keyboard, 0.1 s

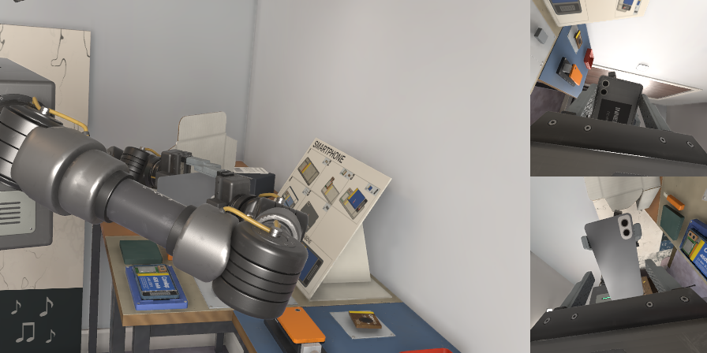R -94 351 1267, -66 1 75, 1 100 0, 90. L -75 351 1326, 85 0 -52, 0 -100 0, 73. Camera 1366, 2 23 97, 100 -9 0

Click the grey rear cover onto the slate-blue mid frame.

R> a3 f1 w4 L> x5
